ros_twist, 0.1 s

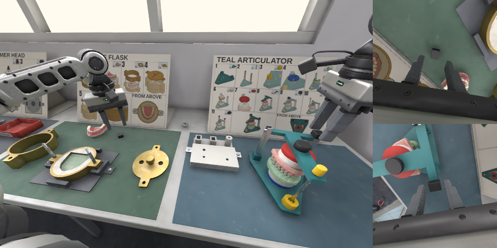R 466 -158 145, 0 0 -100, 99 12 0, 36. L 371 428 59, 0 0 -100, -80 59 0, 40. Base. Camera 121 36 326, 75 33 -57, 40 -91 0

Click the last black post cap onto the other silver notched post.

right_twist: {linear: {x: -0.001, y: 0.002, z: 0.094}, angular: {x: 0.00, y: 0.00, z: 0.00}}
right_gripper: {position: 0.036}
left_twist: {linear: {x: -0.003, y: -0.002, z: -0.100}, angular: {x: -0.04, y: -0.02, z: -0.04}}
left_gripper: {position: 0.040}
cmd_vel: {linear: {x: 0.000, y: 0.000}, angular: {z: 0.00}}
